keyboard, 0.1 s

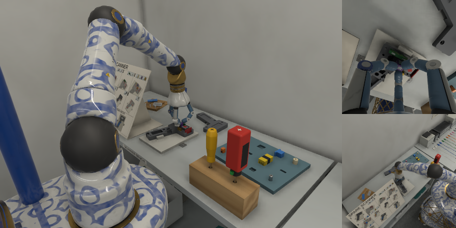R 17 456 898, 3 100 2, 67 -1 -75, 12, tips 0 -12 132, 14 6 133, -14 6 133. Base. Camera 1303, -2 42 91, 100 5 0

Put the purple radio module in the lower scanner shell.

> x12
